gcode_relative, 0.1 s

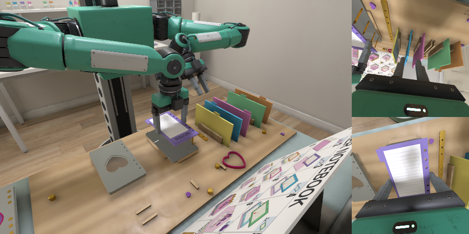R 577 -51 83, 1 0 -100, 1 100 0, 96. L 529 139 134, 71 1 -70, -2 100 -1, 28. Base. Camera 996 -348 449, -67 50 -55, 60 80 0

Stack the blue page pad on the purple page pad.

T1 G91 G1 X0.0 Y0.1 Z-3.4 A0.0 B0.0 C0.0 S86.1
T2 G91 G1 X7.0 Y-3.1 Z-7.3
